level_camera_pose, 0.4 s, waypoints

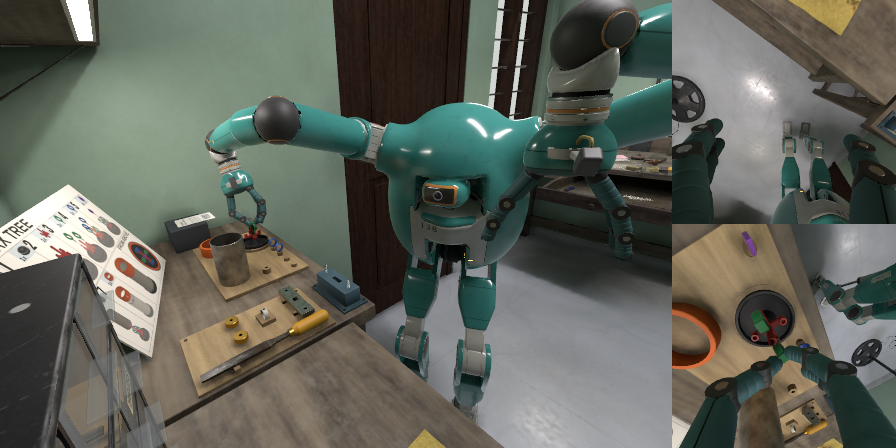R -272 318 841, 25 95 -18, 96 -22 19, 10, tips 0 -10 145, 12 8 147, -12 26 147. L 273 199 380, 0 100 0, -91 0 41, 126, tips 0 75 145, 12 -74 147, -12 -74 147. Base. Camera 415, -3 38 92, 100 8 0
R432579460525595482596478519010t500500500i500500500m500500500 L568550345500600500409500541126t500500500i500500500m500500500 B500500500

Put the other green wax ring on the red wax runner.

R432580460525595482596478519000t500509496i500488495
